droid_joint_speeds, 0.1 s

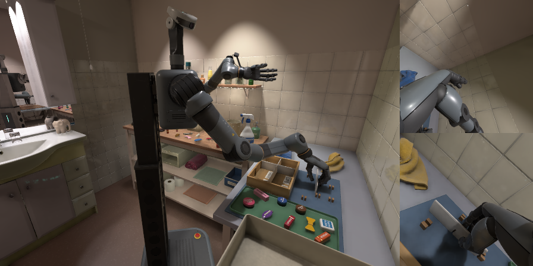R joints 34 12 -31 60 -11 -66 70, 701 -193 53, 6 -5 -100, 85 -52 8, 18, tips 17 30 124, 25 64 125, 6 64 124, -14 64 121. L joints 39 62 -10 137 -147 64 -21, 532 66 568, 59 -79 14, -79 -54 30, 96, tips 17 13 122, 29 -106 123, 6 -107 125, -18 -107 121. Torso joints 763. Base. Camera 32 -875 552, 13 94 -32, 99 -14 -1

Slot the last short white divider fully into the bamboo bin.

[0.00, 0.00, 0.00, 0.00, 0.00, 0.00, 0.00, 0.92, 0.000, 0.012, 0.000, -0.005, -0.015, 0.000, 0.000, -0.015, 0.000, 0.000, -0.018, 0.000, 0.00, 0.00, 0.00, 0.00, 0.00, 0.00, 0.00, 0.00, 0.000, 0.000, 0.000, 0.000, 0.000, 0.000, 0.000, 0.000, 0.000, 0.000, 0.000, 0.000, 0.000, 0.000, 0.000, 0.00]
